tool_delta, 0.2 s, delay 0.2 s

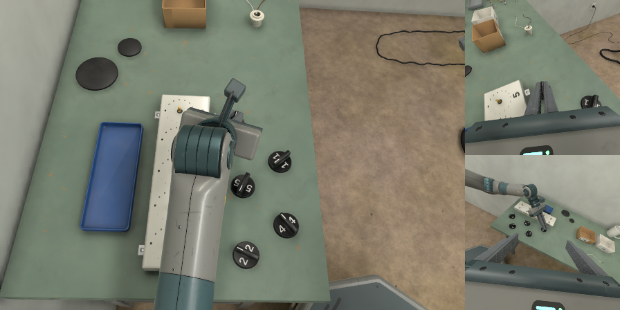R 315 326 412, -73 67 -13, -29 -13 95, 128. L 43 614 393, 21 71 68, 96 0 -30, 8. Camera 647, 6 89 45, 100 -6 0

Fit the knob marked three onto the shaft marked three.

R500500500500500500500 L526490451515500486492
